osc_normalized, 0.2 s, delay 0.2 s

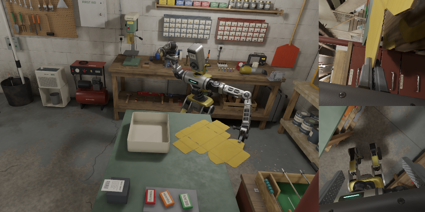R 310 -142 1228, 0 0 -100, 0 -100 0, 110. L 420 673 869, 98 18 -10, -10 1 -99, 2. Base. Camera 1843 1042 1926, -66 -56 -50, -67 74 5

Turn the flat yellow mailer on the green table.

[0.000, 0.000, 0.000, 0.000, 0.000, 0.000, -1.00, -0.026, -0.049, 0.005, 0.001, 0.000, -0.102, 1.00, 0.000, 0.000, 0.000]
